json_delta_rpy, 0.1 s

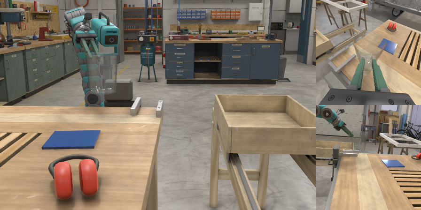R 398 -197 1100, 77 -15 -62, -18 -98 2, 22. Camera 1596 -909 1241, -73 64 -24, 66 75 -1

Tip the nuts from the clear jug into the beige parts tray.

{"arm": {"position": {"x": 16.9, "y": 16.8, "z": 1.6}, "rotation": {"roll": -0.5, "pitch": 0.0, "yaw": 1.4}, "grip": 0.00}}
